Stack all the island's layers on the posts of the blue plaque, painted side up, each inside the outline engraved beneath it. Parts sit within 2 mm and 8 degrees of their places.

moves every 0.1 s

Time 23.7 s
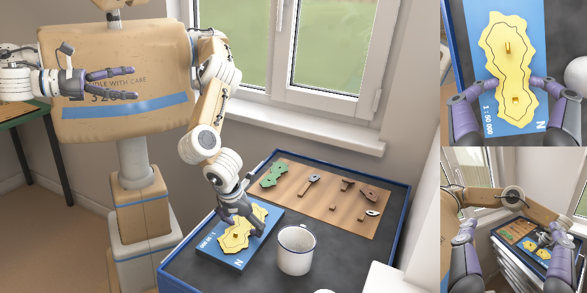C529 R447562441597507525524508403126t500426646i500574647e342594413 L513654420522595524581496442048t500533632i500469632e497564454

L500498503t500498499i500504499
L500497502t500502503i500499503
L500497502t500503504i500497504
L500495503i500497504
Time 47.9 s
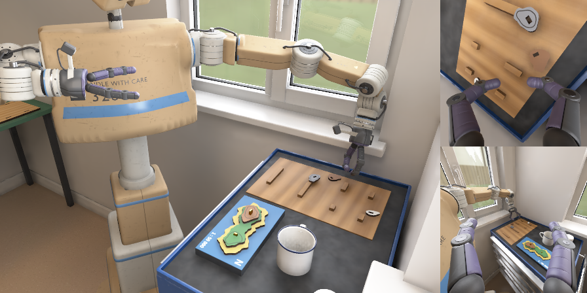C529 R448562441597507525524508403126t500426646i500574647e342594413 L599649476476591465506537593042t500530630i500471630e563568514

hold
hold
L491502505502501498500
L487501509504504495500
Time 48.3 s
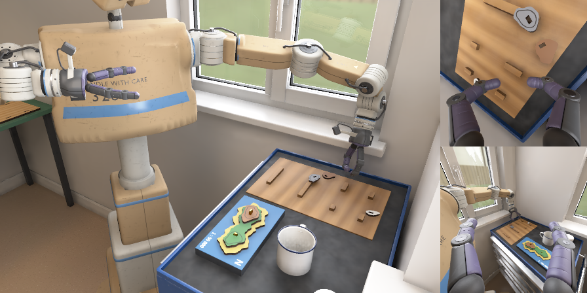C529 R448562441597507525524508403126t500426646i500574647e342594413 L598649475477591466506536593042t500530630i500471630e563568517

L485498516507507490500
L480498519510509486500
L476499520511510485500
L476501518511510487500
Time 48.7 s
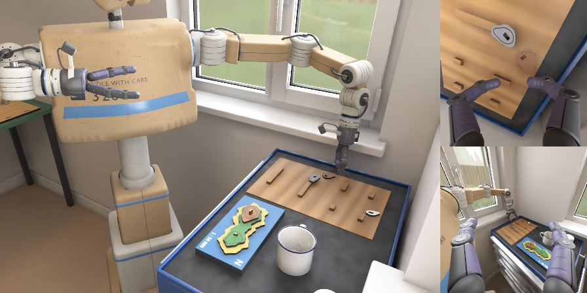C529 R448562441597507525525508403126t500426646i500574647e342594413 L591650483491598481523521595042t500530630i500471630e564566536

L482503513508508491500
L489503509506505495500
L494502505503503498500
hold
